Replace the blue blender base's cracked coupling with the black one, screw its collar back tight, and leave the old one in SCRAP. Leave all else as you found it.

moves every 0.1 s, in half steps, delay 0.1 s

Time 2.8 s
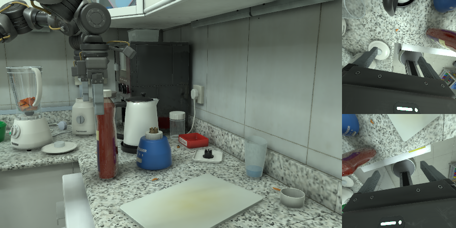C511 R456537427500600500531500405110e418452370 L418545522500600500531500405110e356468529

hold
R500498500
R500492500e500494500 Le501498503
R500486500e500486500 Le502494505
R500480500e500478500 Le502490508
R498474499e500472500 L498502499e503488511
R498468499e500468500 Le503484511
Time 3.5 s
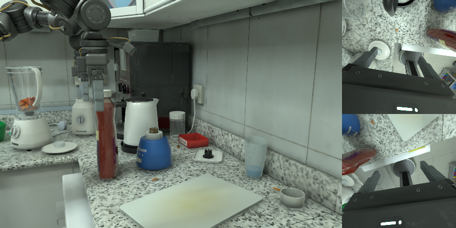C511 R456535427500600500531500405110e418450370 L418545522500600500531500405110e357467530

R500464500e501464498 Le505482512
R501460498e502460501 Le507480513
R501458498e500456500 Le507480513
R500458500e500458500 Le508480511
R500458500e500458500 L501500498e508480511
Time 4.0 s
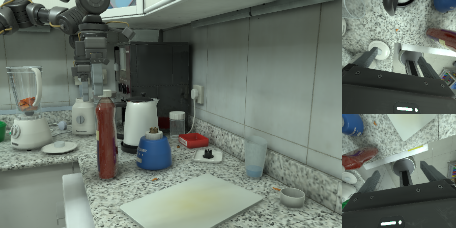C511 R456524427500600500531500405110e418437370 L417545522500600500531500405110e358461534

R500458500e500458500 Le509480509
R500460500e500458500 Le509480509
R498464499e500464500 Le507482508
R498468499e501468498 Le505484507
R501474498e501474498 Le503488506
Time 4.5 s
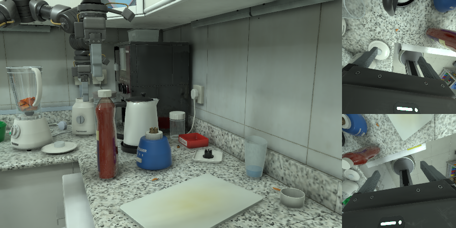C511 R456514427500600500531500405110e418429370 L418545522500600500531500405110e360457535

R500480500e500480500 L500498500
R500486500e500488500 L500498500
hold
hold
hold
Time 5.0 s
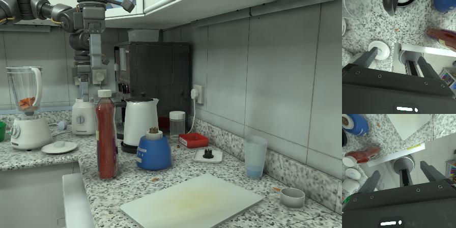C511 R456510427500600500531500405110e418425370 L418545522500600500531500405110e361455536

B504500500
B515500500
B530500500
B541500500
B542500500
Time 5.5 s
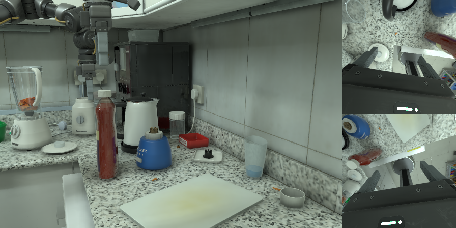C511 R464509430501600500531500405110e428425373 L427544525501600500531500405110e371455540

B532500500
B517500499
B504500494
B499500483
B498500469
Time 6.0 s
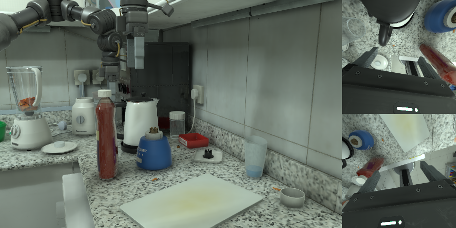C511 R478511434499600499530500405110e436424375 L441546529499600499530500405110e379454543

R484494487 L487492491 B499500456
L512498495 B499500444
R531516501 B501500435
B501500429
R507502499 L506504501 B501500425
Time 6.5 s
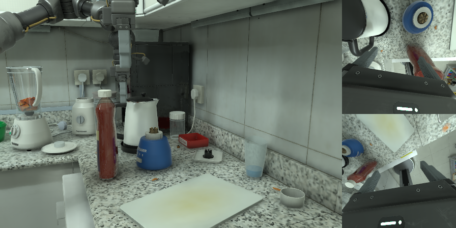C511 R479510407500600500511500401110e431425361 L462545507500600500511500401110e404454534

B500500425
L481488492 B500500427
B499500431
B499500438
B500500447
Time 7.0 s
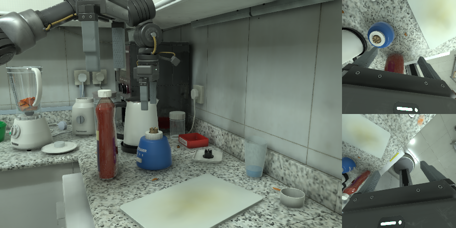C511 R475509370500600500484500401110e418424339 L485544472500600500484500401110e440454513

R505502507 L503504506 B501500459
B501500473
B500500486
R495498504 L494496503
L499500506
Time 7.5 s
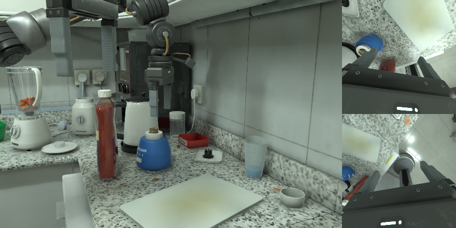C511 R473510356500600500473500404110e410425330 L494544456500600500473500404110e455455500

hold
hold
hold
hold
hold
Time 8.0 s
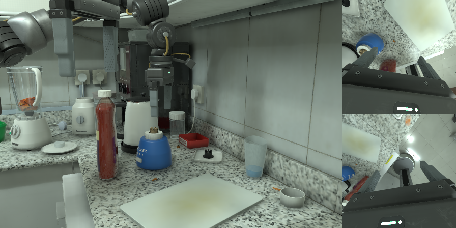C511 R473510357500600500473500404110e410425330 L494545457500600500473500404110e454455501

hold
hold
hold
L498506512500524500474e499518518
L493510526500552500500e494522528
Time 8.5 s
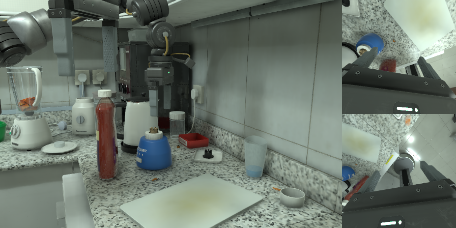C511 R473510358500600500473500404110e410425330 L494545458500600500472500404110e454455501

L491514538500580500500
L491516543500596500500
L490516544500604500500e484518534
L491516543500604500500e484520534
L492516541500606500500
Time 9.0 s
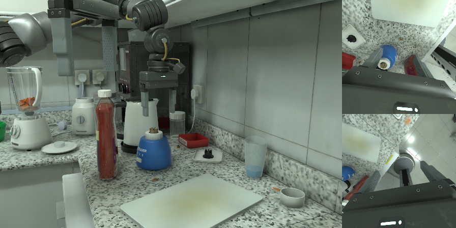C511 R473510358500600500473500404110e410425330 L491549469500600500409500459084e451461510

L492516541500606500500
L492516541500604500500e483522532
L491516543500604500500
L491516543500606500500
L492516541501604498500
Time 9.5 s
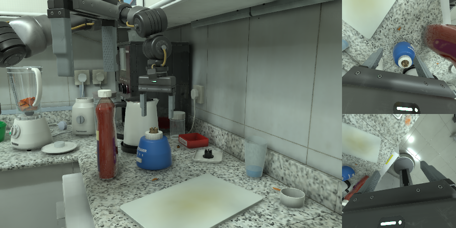C511 R473510357500600500473500404110e410425330 L490553479499600500409500541084e447465517

L492516541501606498500
L492516541500606500500e479522530
L491516543500604500500
L491516543500606500500
L491516543500606500500
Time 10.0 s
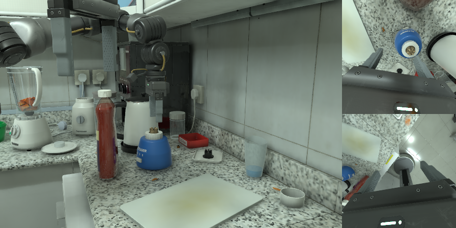C511 R473510357500600500473500404110e410425330 L487557490500600500479500598084e442469524

L490516540500602500500e480526525
L492514536500590500500
L493512530501570498500
L496508520501540498500
L499502506500514500500
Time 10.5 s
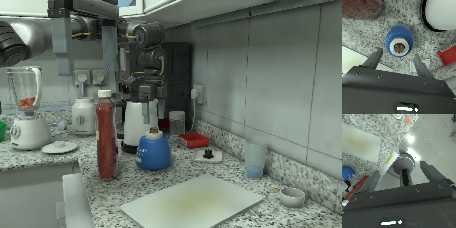C511 R473510357500600500473500404110e410425330 L485561499500600500553500585084e437475530

hold
hold
hold
hold
L496512498500510500500
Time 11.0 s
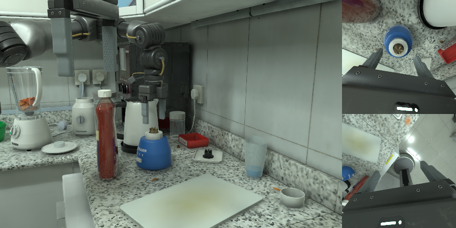C511 R473510357500600500473500404110e410425330 L485561499500600500555500583084e436475530

L496526498500520500500
L495538497500528500500e506524501
L496542498500534500500e505528503
L496540498500532500500e506526501
L500532500500526500500e504522502
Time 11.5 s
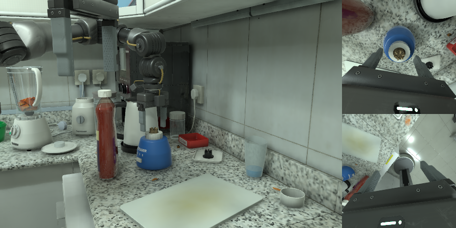C511 R473510357500600500473500404110e410425330 L485569499500600500572500569084e437479530

L500526500e505516498
L500522500e502510501
L500512500e503508499
hold
hold
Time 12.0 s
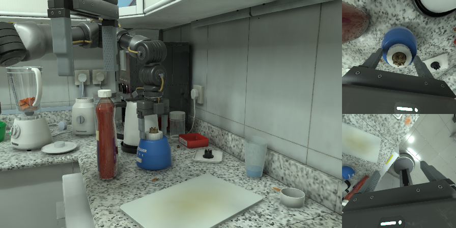C511 R473510357500600500473500404110e410425330 L485575499499600500578500563084e438483530

L498500499500500500460
L498500499500500500460
L498498499500500500460
L500498500500500500460
L499500497500500500460
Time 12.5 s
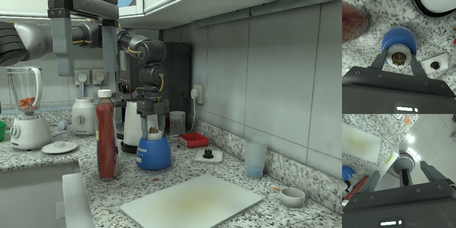C511 R473510358500600500473500404110e410425330 L485575499499600500578500563061e438483530

L499498497501500498490
L499498497501502498490
L499500497500500500490
hold
hold
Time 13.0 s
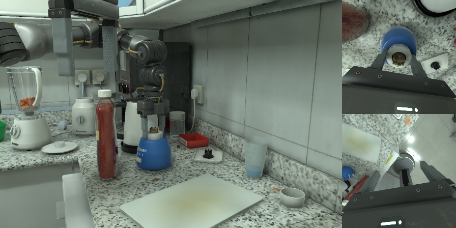C511 R473510358500600500473500404110e410425330 L485575499499600500578500563061e438483530

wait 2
L498502499501494498500
L498504499501486498500
L499504497501468498500
L499504497501450498500
L499504497501424498500
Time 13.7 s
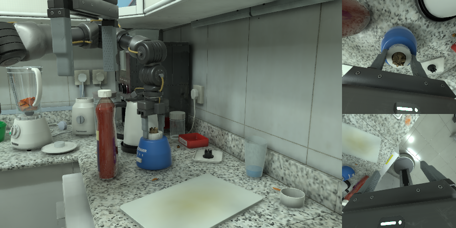C511 R473510358500600500473500404110e410425330 L484575499500600500564500577061e438484531

L499504497501404498500
L501502498501392498500e500504500
L500502500503394499500
L500500500503392499500
L500500500503394499500
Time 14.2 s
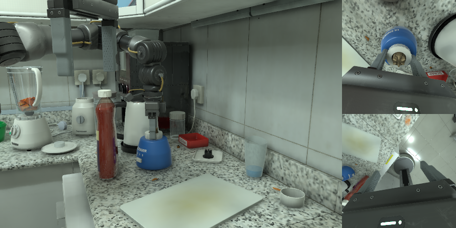C511 R473510357500600500473500404110e410425330 L484575499500600500479500598061e438485531

L500498500502394501500e500496500
L500498500502394501500
L500498500502394501500
L500498500502394501500
L499498502502394501500
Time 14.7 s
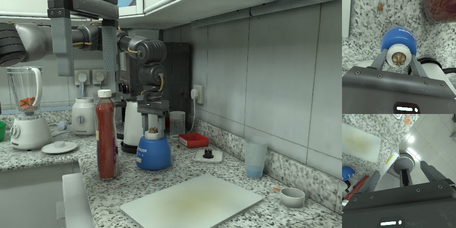C511 R473510357500600500473500404110e410425330 L485575499500600500413500549061e438486531

L499498502502394501500e504500497
L499498502502394501500
L499498502502394501500
L497498501502392501500
L497498501500392500500e501498498
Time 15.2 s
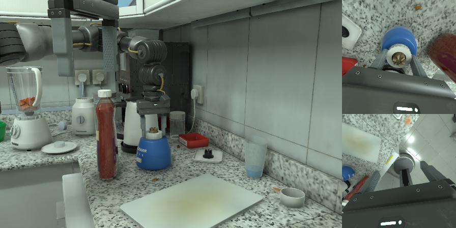C511 R473510357500600500473500404110e410425330 L485575499500600500414500449061e438487531

L497498501500394500500
L497498501500396500500
L496498500500394500500
L496498500500394500500
L496498500500394500500e501500498
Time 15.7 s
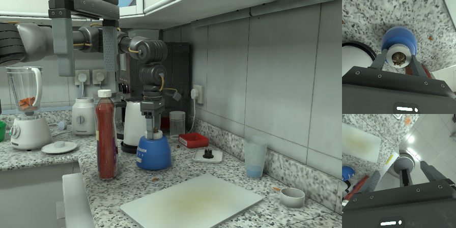C511 R473510358500600500473500404110e410425330 L485574499500600500491500400061e438488532

L496498500500402500500
L496498500500436500500
L496498500500474500500
hold
hold
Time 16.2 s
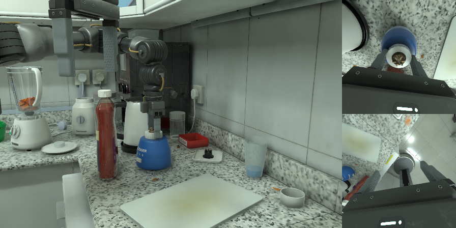C511 R473510357500600500473500404110e410425330 L485574499500600500538500408061e438488532

L496498498500502500512
hold
hold
L498500499
L500500500500508500500
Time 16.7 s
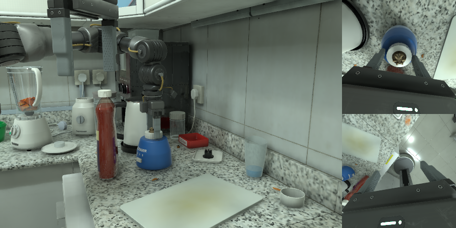C511 R473510357500600500473500404110e410425330 L484574499500600500538500407073e438488532

L500500500500546500500
L500500500500588500500
L498500499500610500500e501492498
L498500499500614500500
L500498500500614500500
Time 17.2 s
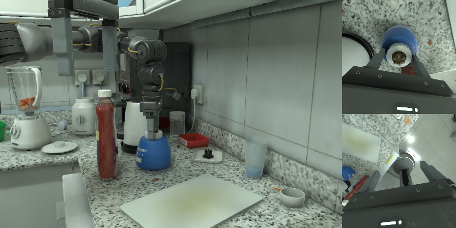C511 R473510357500600500473500404110e410424330 L484574499500600500467500406073e438487532

L500500500499614502500
L500500500499616502500
L500500500500614500500e501494498
L500500500500614500500
L501498498500616500500
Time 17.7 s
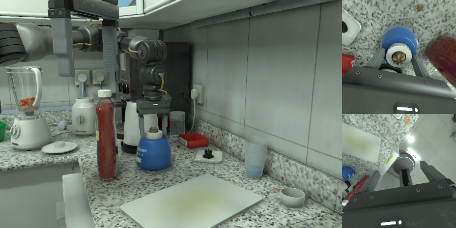C511 R473510357500600500473500404110e410425330 L485574499500600500402500479073e438487531

L498498499500614500500e501492498
L500498500500614500500
L500500500500614500500
L500500500500616500500
L498500499500616500500e501494498
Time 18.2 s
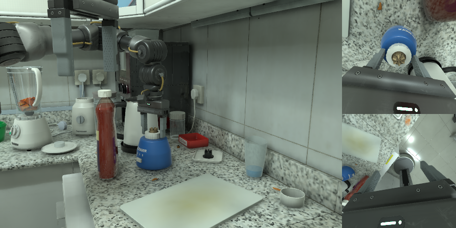C511 R473510357500600500473500404110e410425330 L485574499500600500432499573073e438486531

L500500500500616500500
L500500500500616500500
L500500500500616500500e497490501
L498498499499614502500
L500498500499614502500
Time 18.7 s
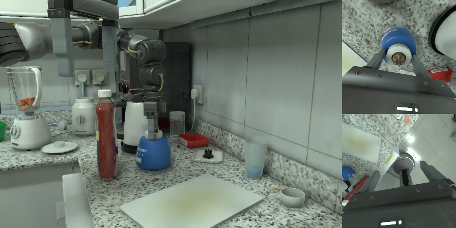C511 R473510357500600500473500404110e410425330 L484574499500600501519499598073e438484531

L500500500500612500500
L500500500498614499500
L500500500500616500500
L500500500500616500500
L498500499500614500500
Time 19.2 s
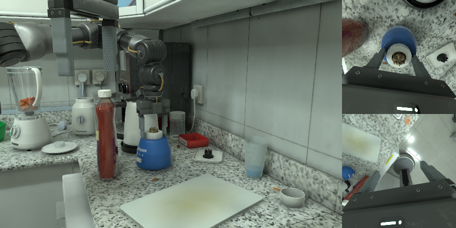C511 R473510357500600500473500404110e410425330 L485574499500600500597500525073e438484531

L498500499500606500500
L500498500500568500500
L500498500500528500500
hold
L500500500500500500460
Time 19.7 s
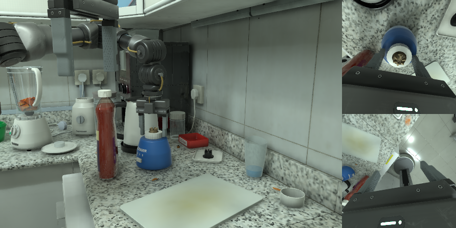C511 R473510357500600500473500404110e410425330 L485574499500600500597500474073e438484531

L500500500500498500460
L500500500500498500460
L498500499500500500460
L498500499500492500490
L498500499500454500490
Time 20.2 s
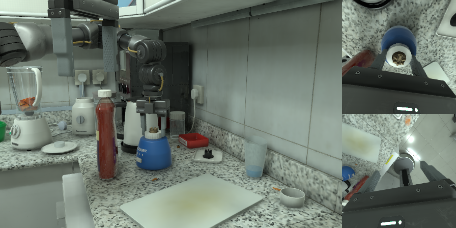C511 R473510357500600500473500404110e410425330 L485574499500600500597500476061e438484531

L498500499500412500490
L498500499500390500500e499502502
L498500499500384500500
L498500499500384500500
L498500499500386500500
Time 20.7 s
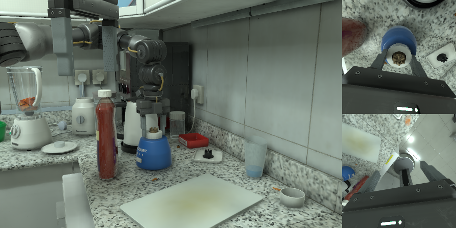C511 R473510357500600500473500404110e410425330 L485574499500600500584500554061e438484531

L498500499500386500500e500502500
L498500499500384500500
L498500499500384500500
L500500500500384500500
L500500500500384500500e500502500
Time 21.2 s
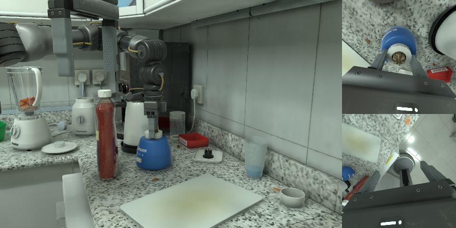C511 R473510357500600500473500404110e410425330 L485574499500600500498500600061e438486531

L500500500500386500500
L499500502500386500500
L499500502500384500500
L499500502500384500500e501500498
L499500502500384500500
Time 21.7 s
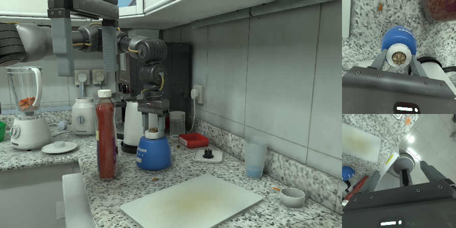C511 R473510357500600500473500404110e410425330 L485574499500600500408500540061e437487532

L499500502500386500500
L499500502502386501500
L497500501502384501500
L497500501500384500500e501502498
L497500501500386500500
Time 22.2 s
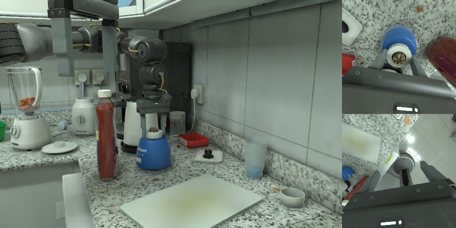C511 R473510357500600500473500404110e410425330 L485574499500600500418500442061e437488532

L497500501500384500500
L497498501500386500500
L497498501500386500500e502500496
L497496501500386500500
L497496501500392500500
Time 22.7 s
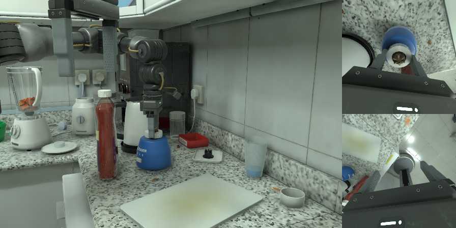C511 R473510357500600500473500404110e410425330 L485574499500600500507500400061e437489532

L498496499500430500500
hold
L498500499502496501500
hold
hold
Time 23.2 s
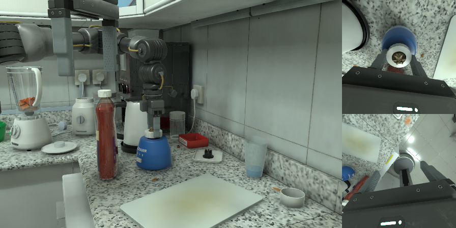C511 R473510357500600500473500404110e410424330 L485573499500600501537501407061e437489532

L497488501e496492503
L497476501499502502500e497484501
L500464500499520502500e498474499
L502458492500542500500e499466497
L503462465500566500500e512462486
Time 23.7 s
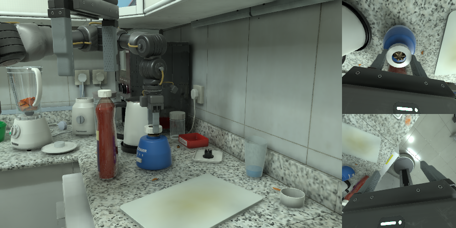C511 R473510358500600500473500404110e410425330 L485567499500600500523500403061e437485532

L504472434500580500500e533468468
L506496408500588500500e550476454
L506524396499588502500e559486445
L502544399499586502500e562498440
L497554403498586499500e558508438
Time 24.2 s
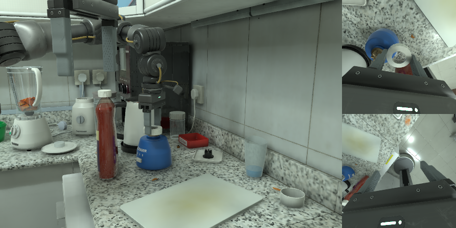C511 R473510357500600500473500404110e410425330 L486567479499600501457500410061e446479523

L488560408498586499500e554522442
L478560409497588501500
L472562412497588501500
L471566419498588499500
L478576443498586499500
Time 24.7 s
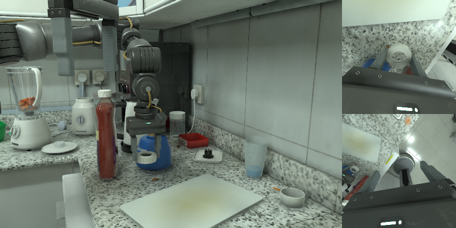C511 R473510357500600500473500404110e410425330 L481583456499600500406499467061e461484507

L487578468500584500500
L494564490500572500500
L498544499498556499500e505536496
L501530503498532499500
L499520502
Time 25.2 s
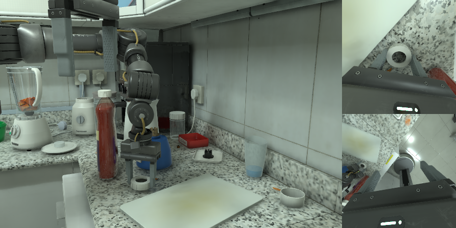C511 R473510358500600500473500404110e410425330 L479600450499600500405499531061e466496498

L500510500
hold
hold
hold
L500500500500500500515
hold
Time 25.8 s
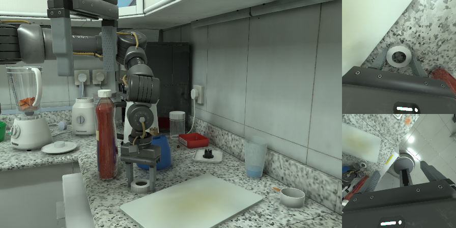C511 R473510357500600500473500404110e410425330 L479601450500600500405500532061e466497498

hold
hold
L498498499500502500500
L500484500500510500500
L500464500500518500500
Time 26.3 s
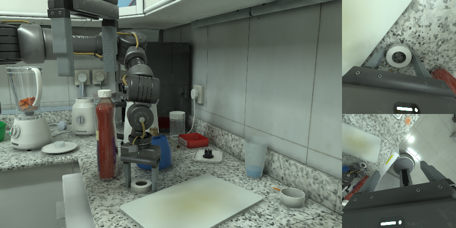C511 R473510357500600500473500404110e410425330 L479600450500600500406500534076e466497498

L500436500500528500500
L500416504500536500472
L504414527500538500500
L506420553500538500500e463446553
L509434577500538500500e452458565
